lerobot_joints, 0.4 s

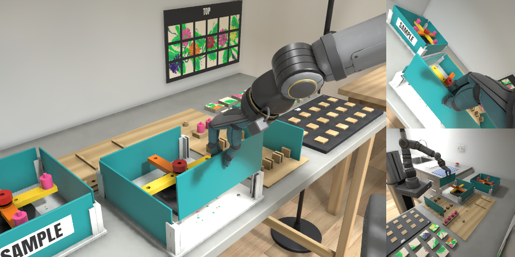R joints 38 -15 58 126 -20 32 52, 433 106 142, 4 -2 -100, 96 -27 4, 0, tips 13 34 104, 20 46 105, 5 45 105. Torso joints 524. Base. Camera 236 645 478, 39 -81 -43, -90 -43 0
{"j1.pos": 38.1, "j2.pos": -15.4, "j3.pos": 57.9, "j4.pos": 125.6, "j5.pos": -19.9, "j6.pos": 32.5, "j7.pos": 52.2, "grip.pos": 0, "thumb_x.pos": 13.4, "thumb_y.pos": 34.1, "thumb_z.pos": 104.4, "index_x.pos": 20.0, "index_y.pos": 46.4, "index_z.pos": 105.4, "middle_x.pos": 5.0, "middle_y.pos": 45.0, "middle_z.pos": 105.1, "t1.pos": 524.5, "forward.pos": 0.0, "left.pos": 0.0, "turn_left.pos": 0.0}

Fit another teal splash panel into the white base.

{"j1.pos": 39.4, "j2.pos": -14.6, "j3.pos": 59.8, "j4.pos": 126.3, "j5.pos": -21.5, "j6.pos": 31.2, "j7.pos": 53.7, "grip.pos": 0, "thumb_x.pos": 14.9, "thumb_y.pos": 48.6, "thumb_z.pos": 98.5, "index_x.pos": 18.6, "index_y.pos": 39.7, "index_z.pos": 103.0, "middle_x.pos": 4.6, "middle_y.pos": 36.4, "middle_z.pos": 100.4, "t1.pos": 524.5, "forward.pos": 0.2, "left.pos": -0.1, "turn_left.pos": 0.0}
